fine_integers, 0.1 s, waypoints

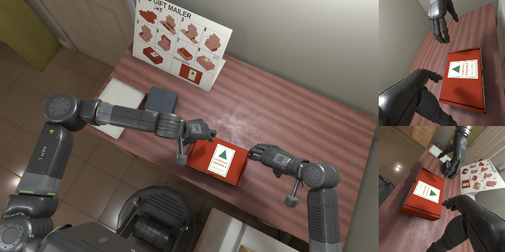R 482 -303 1053, 1 -4 -100, 22 97 -4, 96, tips 15 -12 123, 21 105 124, 4 106 125, -13 107 121, -29 105 102. L 458 -49 1044, -7 4 -100, -64 77 8, 96, tips 15 11 123, 24 -104 125, 6 -105 126, -10 -40 66, -21 -39 60. Base. Camera 273 -99 1870, 26 12 -96, 44 -90 1
48230,-30317,105318,3434,31065,-671,9600,1488,-1232,12283,2086,10542,12431,360,10598,12513,-1297,10686,12133,-2854,10469,10206,45796,-4879,104437,10498,-29000,-934,9600,1481,1099,12337,2388,-10384,12497,647,-10507,12577,-966,-4049,6571,-2129,-3919,5966,0,0,0

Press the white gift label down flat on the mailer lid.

46856,-34235,108014,4691,31189,-1287,9600,1496,-1192,12361,2085,10575,12441,340,10563,12546,-1293,10703,12128,-2859,10480,10212,43618,2005,107130,12195,-28044,594,9600,1488,1226,12320,2380,-10532,12450,651,-10552,12576,-975,-4039,6509,-2079,-3958,5870,-7,-12,5
